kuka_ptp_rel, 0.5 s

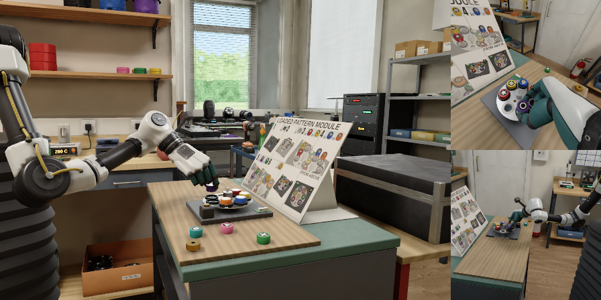R joints 0 26 110 -16 -89 109, 431 -458 89, 52 -5 -86, -11 -99 0, 14, tips 15 26 124, 15 66 125, 7 44 63, -10 42 56, -22 42 51. Torso joints 429. Base. Camera -216 -1093 317, 74 66 -14, 67 -74 1

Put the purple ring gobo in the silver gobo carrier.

PTP_REL {A1 0.06, A2 -0.40, A3 -0.62, A4 -0.36, A5 0.59, A6 0.01}
GRIP(0.0)
